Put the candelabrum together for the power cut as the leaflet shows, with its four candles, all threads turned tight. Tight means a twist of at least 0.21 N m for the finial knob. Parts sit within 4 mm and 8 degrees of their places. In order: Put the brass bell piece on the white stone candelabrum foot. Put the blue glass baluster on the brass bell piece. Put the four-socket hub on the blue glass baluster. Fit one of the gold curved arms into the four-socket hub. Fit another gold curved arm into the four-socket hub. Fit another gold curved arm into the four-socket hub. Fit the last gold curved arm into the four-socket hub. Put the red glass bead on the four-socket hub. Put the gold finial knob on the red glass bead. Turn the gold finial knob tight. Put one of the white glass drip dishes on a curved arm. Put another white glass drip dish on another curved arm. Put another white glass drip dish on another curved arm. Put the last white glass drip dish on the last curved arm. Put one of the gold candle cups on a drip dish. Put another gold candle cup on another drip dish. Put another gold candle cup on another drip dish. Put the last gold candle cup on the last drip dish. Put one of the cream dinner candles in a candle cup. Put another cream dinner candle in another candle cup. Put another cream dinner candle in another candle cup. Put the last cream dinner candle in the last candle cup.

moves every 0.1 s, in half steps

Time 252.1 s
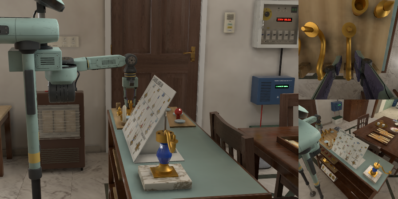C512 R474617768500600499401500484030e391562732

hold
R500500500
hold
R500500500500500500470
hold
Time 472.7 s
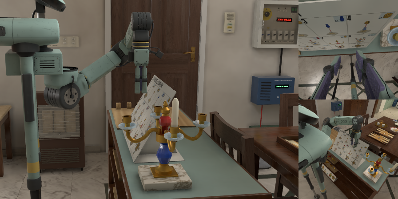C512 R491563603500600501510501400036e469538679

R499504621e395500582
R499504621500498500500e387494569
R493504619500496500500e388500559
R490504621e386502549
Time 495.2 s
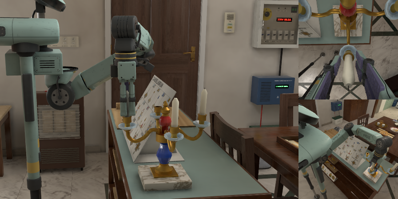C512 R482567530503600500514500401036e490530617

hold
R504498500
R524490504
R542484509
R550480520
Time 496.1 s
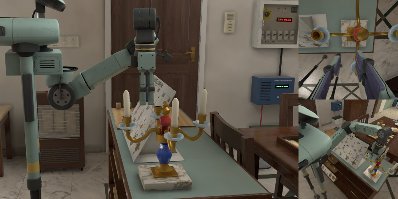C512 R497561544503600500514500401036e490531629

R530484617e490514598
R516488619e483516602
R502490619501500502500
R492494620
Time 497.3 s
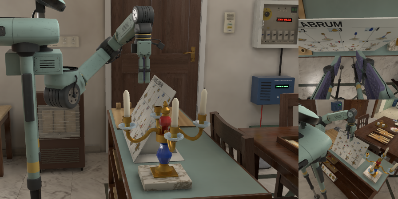C512 R493557622502600499514499401036e450536692

R480498619e384496545
R480498619e390498534
R480500619e396498524
R483504620501500502500e398494514
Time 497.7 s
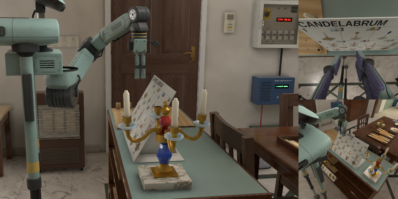C512 R488557648501600499514499401036e425536700

R485506621e409492504
R492508617e430500503
R499512621503500501500e448506503
R509520618e464502500
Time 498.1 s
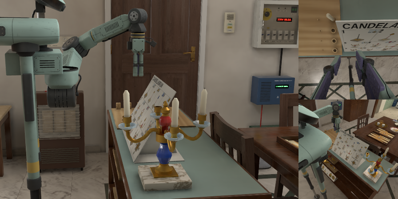C512 R486558671501600499514499401036e409536702

R519528613e487510504
R538542597
R557556577
R575570548
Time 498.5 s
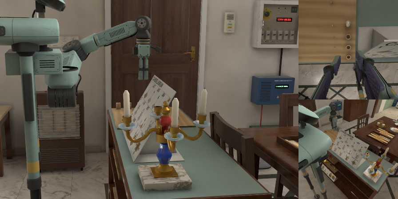C512 R494567697500600499514499401036e411541704

R585576523
R587580505
R581578494502500499500
R561564488
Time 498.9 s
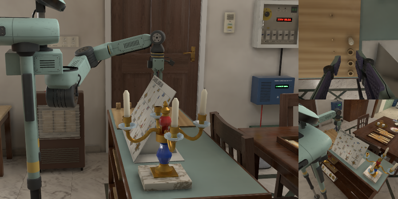C512 R511584700499600499514499401036e425548705

R541550489
R521526492
hold
hold
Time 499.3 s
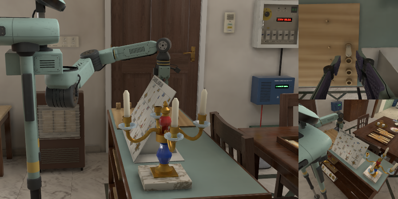C512 R516591698500600500514500401036e429551705

hold
R500524500
R499548498
R499564498
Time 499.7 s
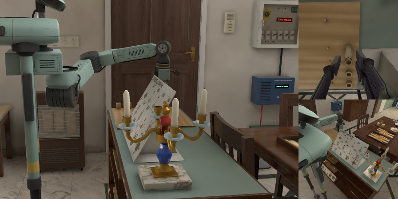C512 R516596698500600500514500401036e428553706

R500572500
R500574500
R500570500
R500552500
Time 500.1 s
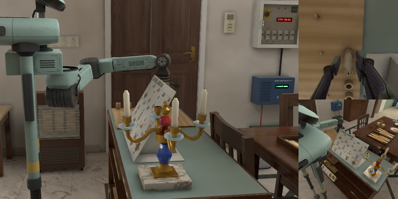C512 R516611698500600500514500401036e427560708

R500532500
R500514500
hold
hold
R500498500500500500475
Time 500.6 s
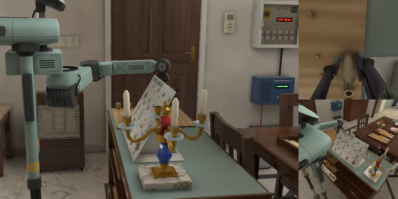C512 R516616698500600500514500401036e427563708

hold
hold
hold
hold
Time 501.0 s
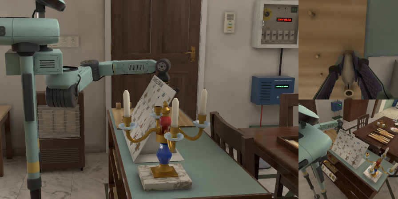C512 R516616698500600500514500401018e427562708

hold
hold
R500500500500500500493
R500496500500500500504
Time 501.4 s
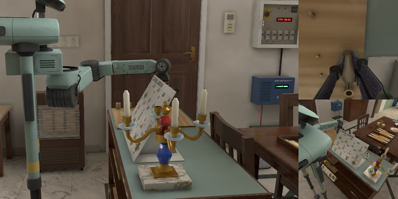C512 R516616698500600500514500401017e427562708

R500476500
R496452502
R484434503
R469426504
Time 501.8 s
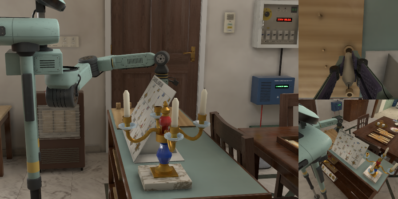C512 R514604698500600500514500401017e426558708

R452416506
R436406505
R428406499e444466494
R427408491498498501500
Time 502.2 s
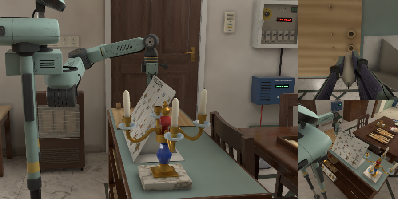C512 R500584699501600500514500401017e415549707

R429412472
R433416455
R443424432
R458434414
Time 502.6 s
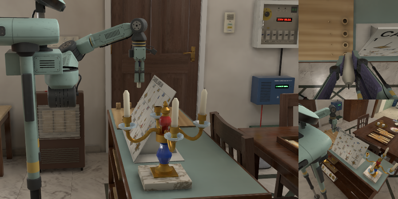C512 R486567687501600500515500401017e404541703

R479446401498498501500e511468486
R495456389e537480493
R507466386e557482494
R514472382496498502500e565472486
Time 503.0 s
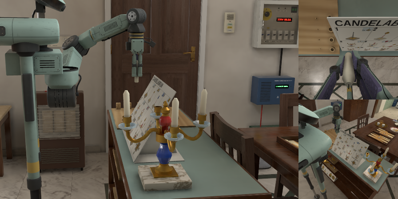C512 R486557663501600500516500401017e410535701

R518478382e569470482
R521482383e570466475
R525484381e570460466
R525486383497498499500e586476467
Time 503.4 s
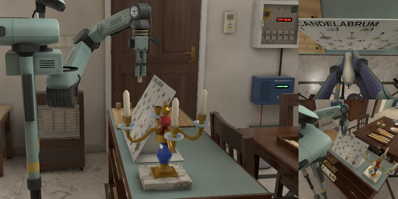C512 R490553638500600500517500401017e425526695

R527488382e599488465
R527492382e607494459
R527498382e611502450
R527504382497498499500e610508442
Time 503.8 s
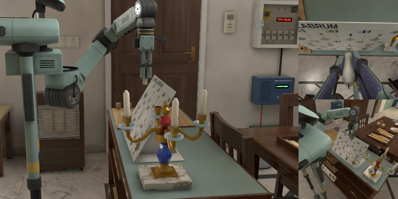C512 R496552612500600499518499402017e448524685

R528508384e600506436
R528512384e598510428
R527516382e597516420
R527518382e589520412
